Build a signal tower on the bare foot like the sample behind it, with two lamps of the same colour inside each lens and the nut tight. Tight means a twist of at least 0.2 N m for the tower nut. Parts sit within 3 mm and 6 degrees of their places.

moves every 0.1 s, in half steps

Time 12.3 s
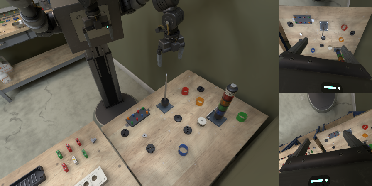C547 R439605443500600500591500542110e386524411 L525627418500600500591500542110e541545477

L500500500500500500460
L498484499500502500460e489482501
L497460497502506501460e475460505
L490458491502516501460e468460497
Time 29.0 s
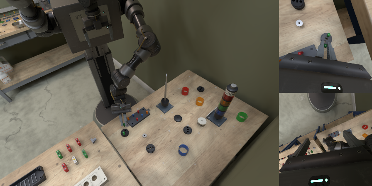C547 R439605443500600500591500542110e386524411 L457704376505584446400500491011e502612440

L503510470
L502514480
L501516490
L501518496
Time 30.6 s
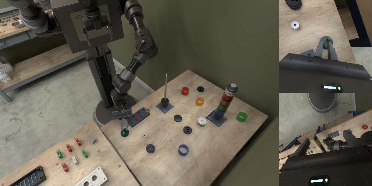C547 R439605443500600500591500542110e386524411 L457710372505584446400500491017e498617440

L500478515
L499456531500500500503
L506440550504496501500e538454499
L516448565508492500500
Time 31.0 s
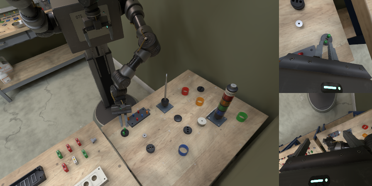C547 R439605443500600500591500542110e386524411 L457703378505584446400500491020e503612440

L538472582516484503500
L558500594522478502500
L570520600525474505500
L569524598527474506500
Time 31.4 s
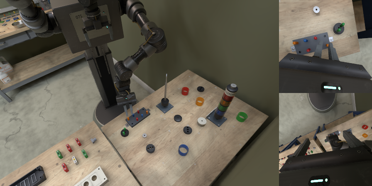C547 R439605443500600500591500542110e386524411 L467700395509590458402500478020e513609443

L559522582524478505500
L544516561518482503500
L525510537510490503500
L508504515506496502500
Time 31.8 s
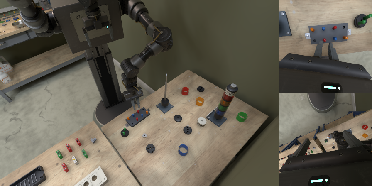C547 R439605443500600500591500542110e386524411 L476704408511595470406500466020e520611448

hold
hold
hold
L505516491e496504499
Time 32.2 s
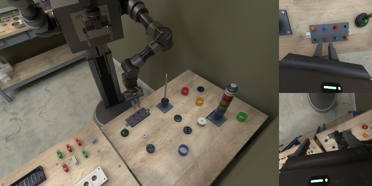C547 R439605443500600500591500542110e386524411 L476704408510595471406500466020e520611448

L509532484e494514500
L510538482
L507532483
L503518488
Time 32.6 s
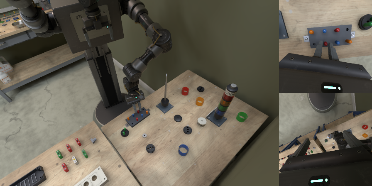C547 R439605443500600500591500542110e386524411 L478710405510595472406500466020e519614448

hold
hold
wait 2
L500500500500500500480
hold
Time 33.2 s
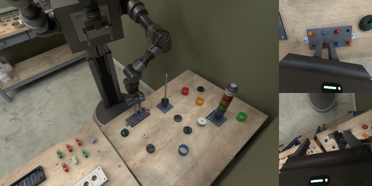C547 R439605443500600500591500542110e386524411 L478711404510595471406500466020e519615448

L500500500
hold
hold
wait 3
L500482500
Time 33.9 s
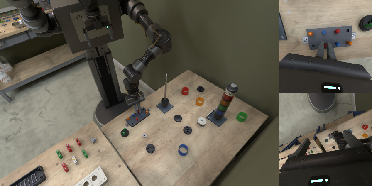C547 R439605443500600500591500542110e386524411 L478711404510595471406500466011e519615448

L499464502
L503448505498498499500
L510446515500496500500
L525452543500490500500
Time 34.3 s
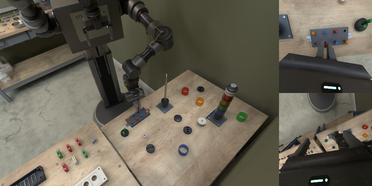C547 R439605443500600500591500542110e386524411 L479703405511595471406500465011e521609448

L539464572500484500500
L556478592500478500500e552466528
L566484595500472500500e550458527
L577490594502468501500
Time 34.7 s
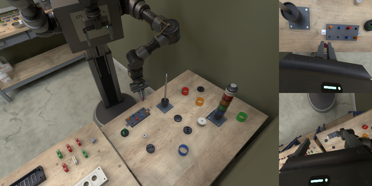C547 R439605443500600500591500542110e386524411 L488697421514595472412499453011e531603453

L582492589502466499500e555470539
L591494579502464499500e554466543
L596494570501462498500e556470550
L599498559500460500500e562482564
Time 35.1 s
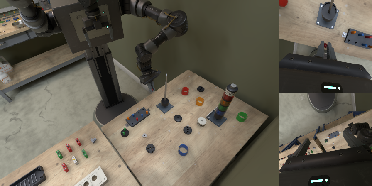C547 R439606443500600500591500542110e386524411 L506695437521595477426500433011e542597462

L598500550500460500500
L599500538502458501500
L600500530502460501500
L600502521500460500500
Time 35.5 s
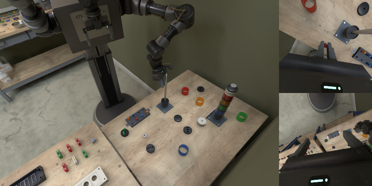C547 R439605443500600500591500542110e386524411 L525695445526595484447500415011e554595476

L599504517501460498500
L599504513501460498500
L598504508500460500500
L596504506498460499500
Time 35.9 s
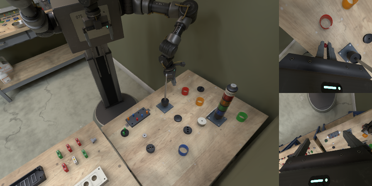C547 R439605443500600500591500542110e386524411 L545696448529595492472500404011e560595488

L598506506500460500500
L596506506501460498500
L598506506501458498500
L596504506498460499500
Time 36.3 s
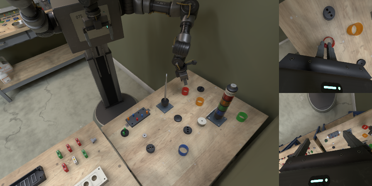C547 R439605444500600500591500542110e386524411 L564698449531595500500501400011e563596493

L596504506498460499500
L594506507500460500500
L588512505501464498500
L568524503501472498500
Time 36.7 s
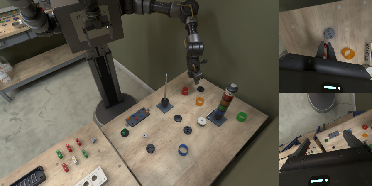C547 R439605444500600500591500542110e386524411 L583699450529595509527500404011e562598493

L539536501501484498500
L516530501
L504512501498498499500
L500500500
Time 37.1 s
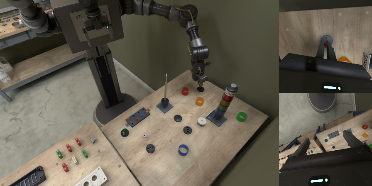C547 R439605443500600500591500542110e386524411 L588704450529595511534500406011e561602491

hold
hold
L513502504
L526506510e501498498
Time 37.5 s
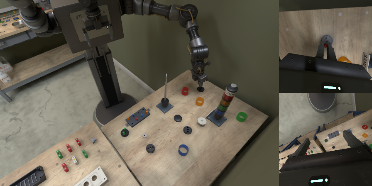C547 R439605443500600500591500542110e386524411 L589704450529595510534500406011e561602491

L528510510e499502496
L521512508
L509518505
L504520501
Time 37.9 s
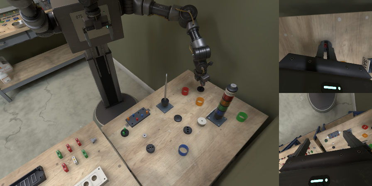C547 R439605443500600500591500542110e386524411 L594707452529595510534500406011e561603491

L498520499
L498516499
L500510500
hold
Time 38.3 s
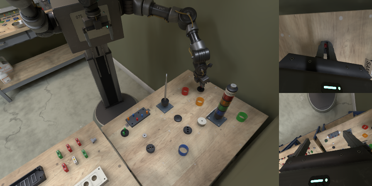C547 R439605443500600500591500542110e386524411 L593710452529595510534500406011e560605490

hold
hold
L499500502502500501510
L499500502502500501506
L500500500500500500500
